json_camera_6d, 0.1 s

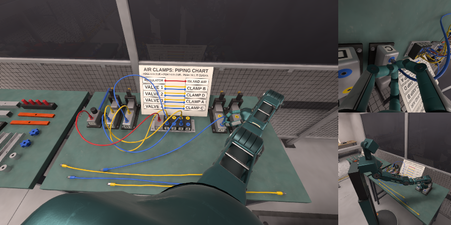R 311 55 738, -66 28 69, -68 -61 -40, 0, tips 0 1 147, 10 6 150, -10 6 150. Base. Head 30 51. Camera 690, 0 -63 -78
{"arm": {"position": [0.311, 0.055, 0.738], "rotation": [-0.311, 0.736, -0.601, -0.680, -0.614, -0.400], "gripper": 0.000, "thumb": [0.000, 0.001, 0.147], "index": [0.010, 0.006, 0.150], "middle": [-0.010, 0.006, 0.150]}, "base": [0.000, 0.000, 0.000], "head": [0.528, 0.889]}

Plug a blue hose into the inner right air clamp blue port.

{"arm": {"position": [0.310, 0.058, 0.742], "rotation": [-0.312, 0.732, -0.606, -0.682, -0.616, -0.393], "gripper": 0.032, "thumb": [0.000, 0.019, 0.132], "index": [-0.021, -0.012, 0.122], "middle": [0.022, -0.013, 0.121]}, "base": [0.000, 0.000, 0.000], "head": [0.528, 0.889]}
